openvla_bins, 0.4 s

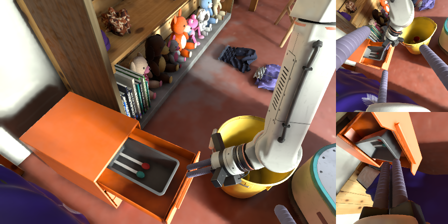R 69 174 617, -69 38 62, 71 50 49, 9. L 180 198 324, -4 -43 90, 98 16 13, 116. Camera 940, -3 -62 -79

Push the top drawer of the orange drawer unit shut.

152 175 142 129 131 127 0 128 128 128 128 128 128 255
